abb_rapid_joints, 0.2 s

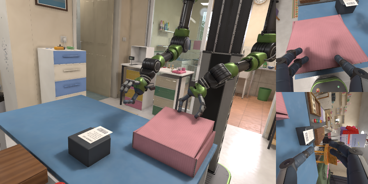R joints 1 1 75 1 -41 -1, 651 -225 950, 97 0 -24, 24 0 97, 39, tips 0 -29 145, 12 28 147, -12 28 147. L joints -26 -10 87 42 -43 65, 468 6 891, 62 -7 -78, -23 -97 -10, 75, tips 0 42 145, 12 -59 147, -12 -42 146. Torso joints 822. Base. Camera 1237 244 1188, -79 -54 -28, -58 81 8
T_ROB_R: MoveAbsJ [0.6,1.2,75.3,0.8,-40.5,-1.1], vmax, fine, tool0;
T_ROB_R: g_MoveTo 39.3;
T_ROB_R: Set_thumb [0.0,-28.8,145.1];
T_ROB_R: Set_index [11.5,27.6,146.8];
T_ROB_R: Set_middle [-11.5,27.5,146.7];
T_ROB_L: MoveAbsJ [-26.4,-10.2,87.0,42.0,-43.1,64.5], vmax, fine, tool0;
T_ROB_L: g_MoveTo 75.5;
T_ROB_L: Set_thumb [0.0,41.9,145.5];
T_ROB_L: Set_index [11.5,-58.9,146.5];
T_ROB_L: Set_middle [-11.5,-42.4,146.4];
Set_torso [822.0];
Set_base [0.0,0.0,0.0];

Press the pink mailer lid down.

T_ROB_R: MoveAbsJ [0.6,1.2,75.3,0.8,-40.6,-1.1], vmax, fine, tool0;
T_ROB_R: g_MoveTo 39.7;
T_ROB_R: Set_thumb [0.0,-28.9,145.1];
T_ROB_R: Set_index [11.5,27.3,146.7];
T_ROB_R: Set_middle [-11.5,27.3,146.7];
T_ROB_L: MoveAbsJ [-26.6,-10.1,85.9,42.4,-42.4,63.8], vmax, fine, tool0;
T_ROB_L: g_MoveTo 77.6;
T_ROB_L: Set_thumb [0.0,43.8,145.5];
T_ROB_L: Set_index [11.5,-58.8,146.5];
T_ROB_L: Set_middle [-11.5,-42.8,146.4];
Set_base [0.0,-0.2,0.0];
